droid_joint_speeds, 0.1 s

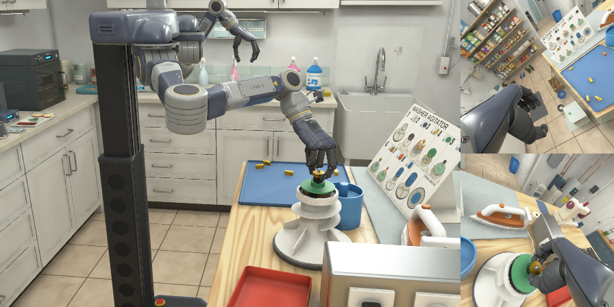R joints 59 80 -89 99 44 -89 84, 524 -334 222, -1 0 -100, 72 -70 0, 23, tips 16 28 124, 24 65 125, 6 66 125, -10 40 62, -21 40 56. L joints 104 74 -34 116 94 -110 5, 281 421 406, 0 0 -100, -100 0 0, 40, tips 15 -19 124, 21 -74 125, 4 -75 125, -12 -75 122, -27 -77 109. Torso joints 745. Base. Camera 406 -1359 635, -10 94 -34, 99 10 0

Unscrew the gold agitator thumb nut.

[0.57, 0.10, -0.08, 0.00, 0.73, 1.31, -2.06, 0.92, 0.004, 0.012, -0.004, 0.000, 0.000, 0.000, 0.000, 0.000, 0.000, 0.000, 0.000, -0.013, 0.000, 0.000, 0.000, -0.01, 0.00, -0.01, -0.01, -0.01, 0.00, 0.00, 0.58, 0.000, 0.000, 0.000, 0.000, 0.000, 0.000, 0.000, 0.000, 0.000, 0.000, 0.000, 0.000, 0.000, 0.000, 0.000, -0.001, 0.000, 0.000, 0.00]
